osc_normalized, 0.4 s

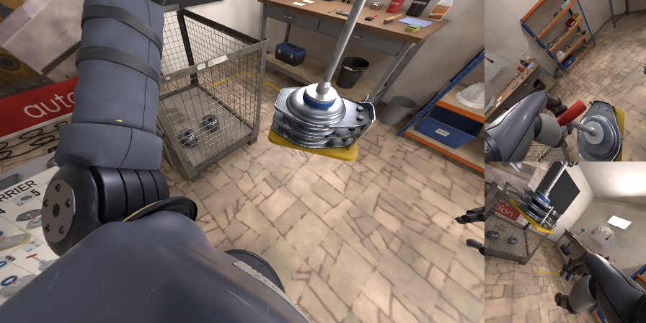R 461 -272 1004, 33 33 -88, 62 62 47, 30, tips 15 24 125, 24 69 125, 6 69 125, -10 40 66, -21 39 60. L 506 122 1324, -1 1 -100, -92 40 1, 8, tips 18 -40 122, 22 -64 125, 4 -62 125, -10 -43 56, -22 -42 51. Base. Head 38 54. Camera 113 46 1357, 46 36 -81, 62 -79 0

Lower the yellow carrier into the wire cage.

[0.000, 0.000, 0.000, 0.000, 0.000, 0.000, 0.37, 0.000, 0.000, 0.000, 0.000, 0.000, 0.000, 0.000, 0.000, 0.000, 0.000, 0.000, 0.000, 0.000, 0.000, 0.000, 0.000, 0.000, 0.000, 0.000, 0.000, 0.000, 1.00, 0.000, 0.000, 0.000, 0.000, 0.000, 0.000, 0.000, 0.000, 0.000, 0.000, 0.000, 0.000, 0.000, 0.000, 0.000, 0.062, 0.001, 0.032, 0.000, 0.000]
